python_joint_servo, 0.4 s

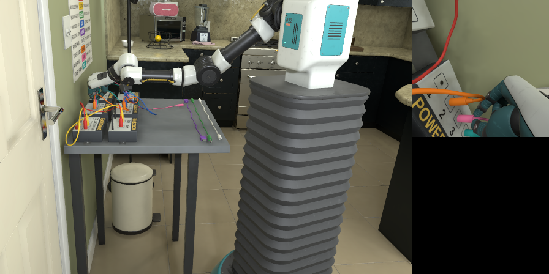R joints 37 23 52 -13 -44 -5, 608 -563 932, 3 -58 -81, 99 -11 12, 0, tips 14 38 123, 17 55 125, 6 44 65, -10 42 58, -22 40 52. Torso joints 415. Base. Camera 878 1001 1338, -43 -84 -34, -90 44 6
arm.servo_j([0.640, 0.410, 0.910, -0.227, -0.761, -0.079])
arm.gripper.move(0.000)
arm.move_thumb(0.014, 0.038, 0.123)
arm.move_index(0.017, 0.055, 0.125)
arm.move_middle(0.006, 0.044, 0.065)
arm.move_ring(-0.010, 0.042, 0.058)
arm.move_little(-0.022, 0.040, 0.052)
torso.move(0.415)
base.move(0.000, 0.000, 0.000)

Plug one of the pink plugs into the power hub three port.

arm.servo_j([0.642, 0.409, 0.905, -0.227, -0.761, -0.080])
arm.gripper.move(0.011)
arm.move_thumb(0.015, 0.028, 0.124)
arm.move_index(0.015, 0.065, 0.125)
arm.move_middle(0.006, 0.043, 0.073)
arm.move_ring(-0.010, 0.041, 0.066)
arm.move_little(-0.021, 0.040, 0.058)
